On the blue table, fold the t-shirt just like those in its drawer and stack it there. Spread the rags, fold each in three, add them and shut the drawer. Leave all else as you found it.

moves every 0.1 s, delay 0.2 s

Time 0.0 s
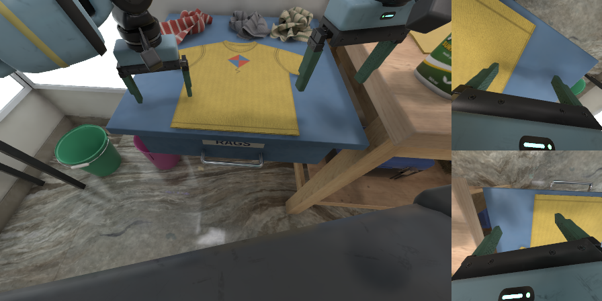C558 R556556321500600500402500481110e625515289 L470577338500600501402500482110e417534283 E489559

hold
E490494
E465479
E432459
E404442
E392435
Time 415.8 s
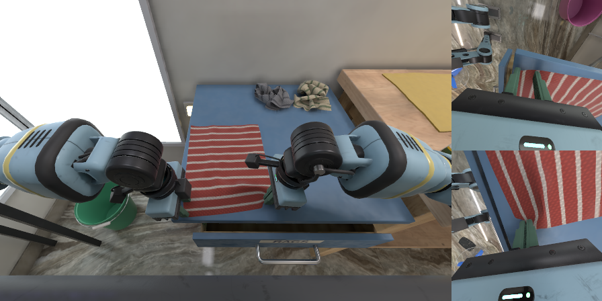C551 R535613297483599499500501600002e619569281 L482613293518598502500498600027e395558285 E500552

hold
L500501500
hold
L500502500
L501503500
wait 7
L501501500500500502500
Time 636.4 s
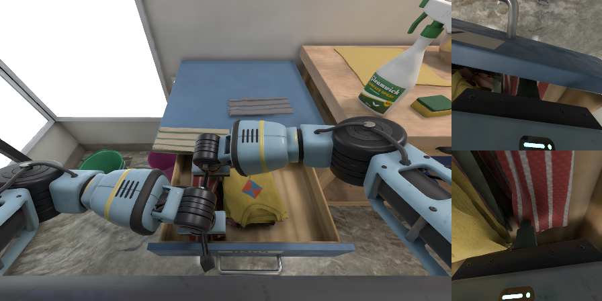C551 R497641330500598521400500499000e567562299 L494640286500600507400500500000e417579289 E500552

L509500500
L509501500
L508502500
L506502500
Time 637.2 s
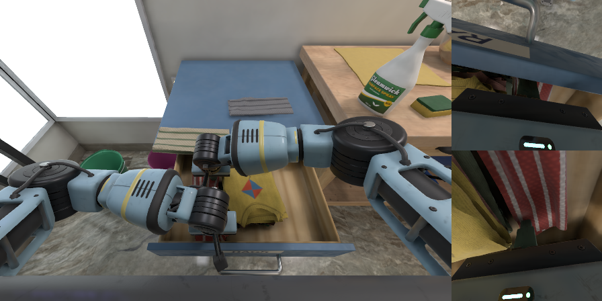C551 R497641329500598521400500499000e567562299 L500640285500600507400500500000e423580290 E500552

L500501500
R500501500 L500502500
R500502500 L500502500
R500502501 L500502500
R500502501 L500502500
L500502500
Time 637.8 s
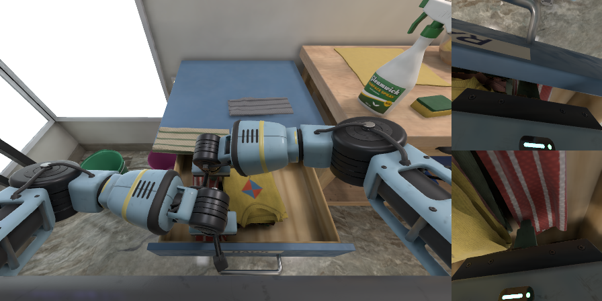C551 R497641329500598521400500499000e567562299 L500641285500600507400500500000e423581290 E500552

R500502500 L500502500
L500502500
R500502500 L500502500
hold
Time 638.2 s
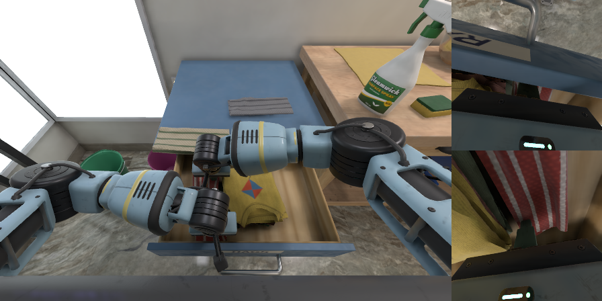C551 R497642330500598521400500499000e567563299 L500642286500600507400500500000e423581290 E500552

L500501500
hold
R500501501
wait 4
R499501500 L498501501
R498501500 L497502501
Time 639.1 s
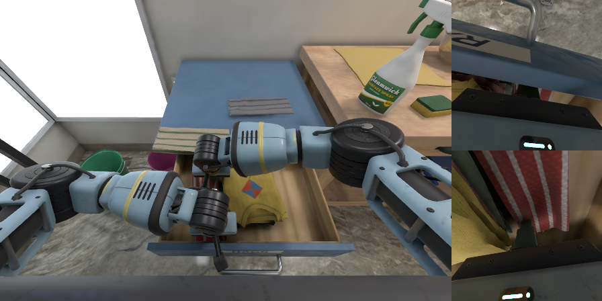C551 R497642330500598521400500499000e567563299 L500642286500600507400500500000e423581289 E500552

R497501500 L495502500
R497501500 L493501500
R496502500 L492501500
R496502501 L492502500
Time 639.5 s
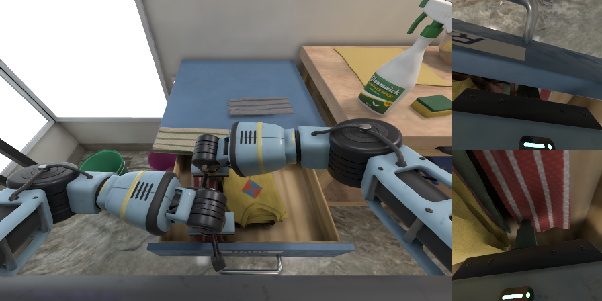C551 R496642330500598521400500499000e566563299 L498642286501600507400501500000e422581289 E500552

R496501500 L493502500
R496501500 L493501501
R496502500 L492502501
R496502500 L492502501500500501500
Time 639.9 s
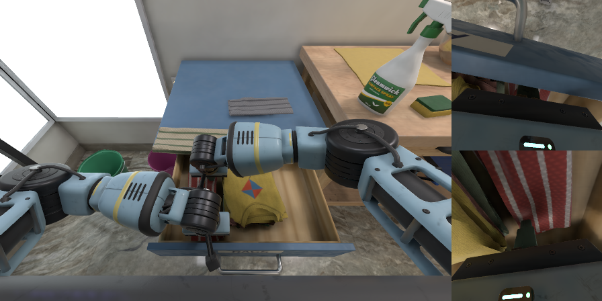C551 R494642330500598521400500499000e564563299 L495642286501600507400501500000e418581288 E500552

R496502500 L492502500
R496502500 L492502500
R497501500 L493502500
R498502500 L495502500
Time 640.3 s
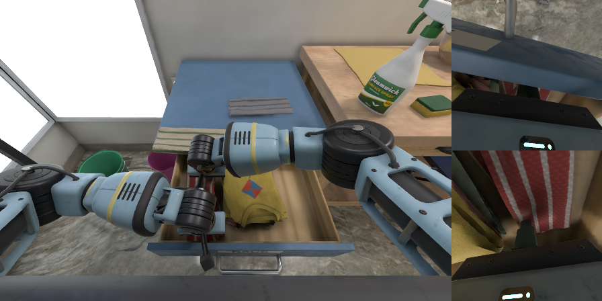C551 R493642330500598521400500499000e563564299 L492642286500600507400500500000e415580287 E500552

hold
R499502500
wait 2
R499496500 L499496500
R499490500 L499489500
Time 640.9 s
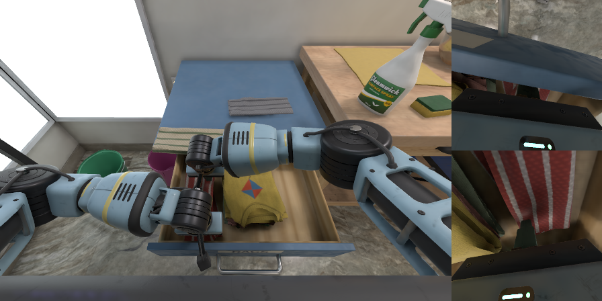C551 R492642330500598521400500499000e562564299 L491642286500600507400500500000e414580287 E500552

R500483500499501500500 L499481501
R500478499499501500510 L500476500500500500510
R500476499 L499474500
R499476499499500501521 L499475500499500500521e499486506
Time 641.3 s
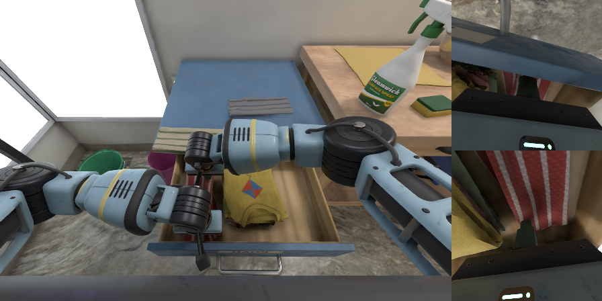C551 R492638330500598521400500500000e563561299 L491638286500600507400500500000e414578288 E500552

R498476498 L497475500e498485505
R496476497499500500512 L496475499499500500512e497486504
R495476495 L495475499
R494476495499500500512 L494476499500500500512
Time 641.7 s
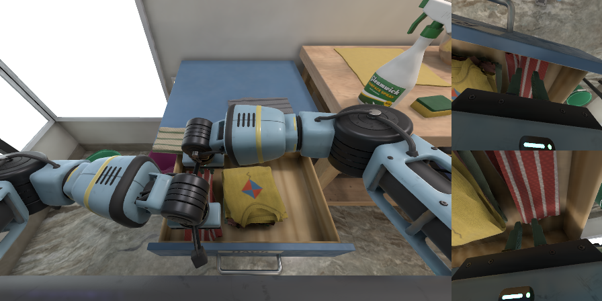C551 R492628329499598519400499500021e565556301 L490627286500600506400500500021e413573290 E500552

R493475495498500500500 L492476499
R492476495498500500505 L491477499499500500505
R494480496 L493482499
R496487497 L495488499
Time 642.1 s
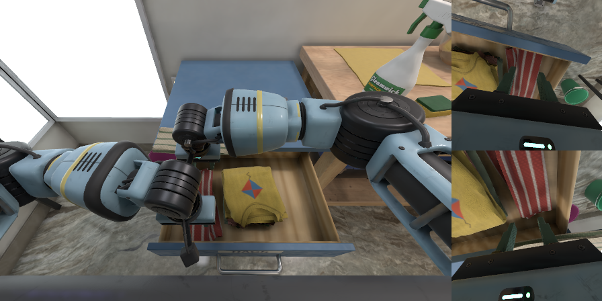C551 R489616327500598517400500500050e563549301 L487615285500600506400500500049e410566291 E500552

R498494498 L498493500
R498498499
L500500500
R500500500
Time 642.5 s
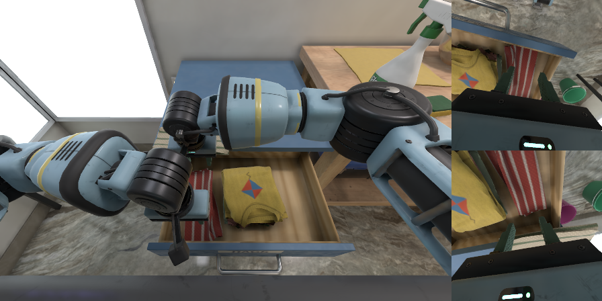C551 R487612326500599517400500500050e563547302 L485611285500600505400500500050e409564291 E500552

L499500500500501501500
R501497502498503501500 L496497502499504502500
R501493505496507503504 L493493504499507502504
R501490507494511505500 L488490506499511504500
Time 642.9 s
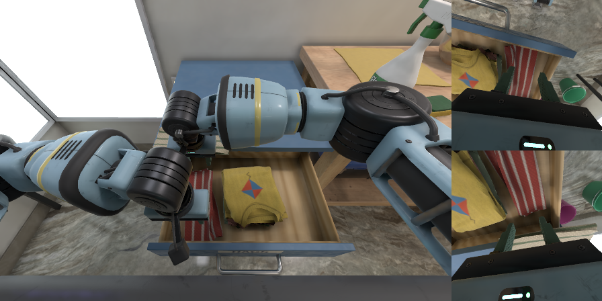C551 R487611326500599517400500500050e562547302 L485611285500600505400500500050e409564291 E500552

R502489507493514506500 L486488508498514505505
R503490507492515506500 L485489509498515505500
R503492506493515506503 L485491511499515505500e494483500
R504495504497515507500 L486495512501516506500e497478502
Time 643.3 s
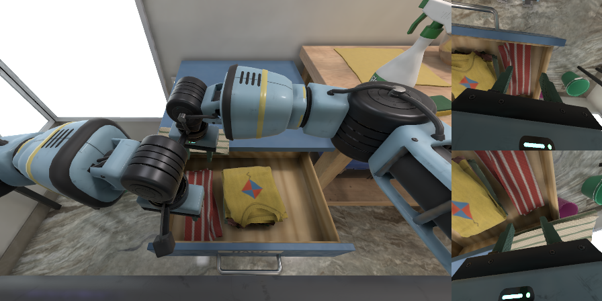C551 R488608328495599510401494516054e564547302 L480607287495600504401494516056e407560291 E500552

R505497503501515507500 L487497514503516507500e496479502
R508498504503516507500 L486498514504515507500e498484500
R508498504504516507500 L486499515505515507503e498487500
R508499504505516507500 L487499517505516507500e497492499
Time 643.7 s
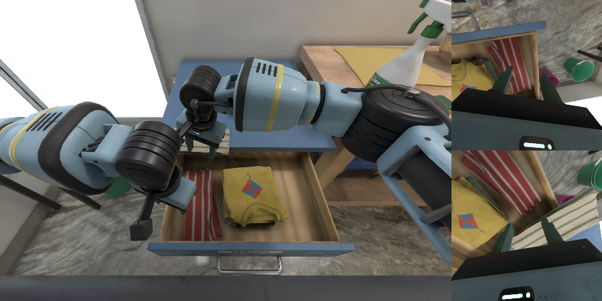C551 R489605330487599506408486538057e569548302 L474604292487599507409486538056e404552291 E500552

R508500504505515507503 L488499517505516507500e497493499
R508499505505515507500 L488499518505516507500
R508500504505516507500 L489499518505516507500
R506498504505516507500 L490498519505516507500
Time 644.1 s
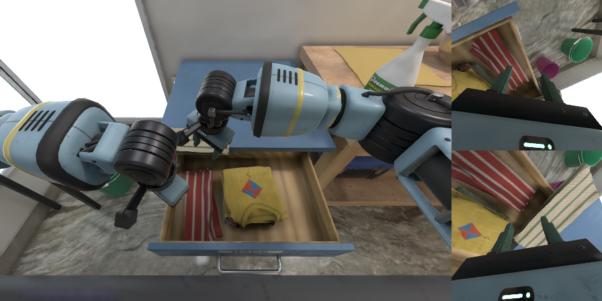C551 R493605332479596518424472559060e580550301 L468604300479596519424472558059e402547291 E500552

R505499504505516507500 L491499518505515507500
R504500504507515506500 L492500518507515506500
R503500503509515505500 L494501519509515505500
R503502501510514504500 L495502518510514504500
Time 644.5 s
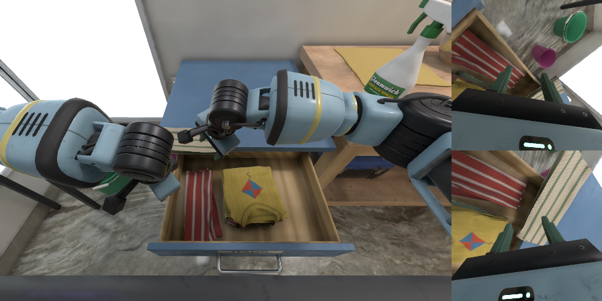C551 R496604334475592532443460572060e585552300 L464603308475592531443460571059e400545290 E500552

R504504500510514504500 L495503518511514504500
R504505500510514504500 L496504518511515504500
R503505500510515504500 L496505518510514504500
R503507500510515503500 L496507519510514504500e491499494
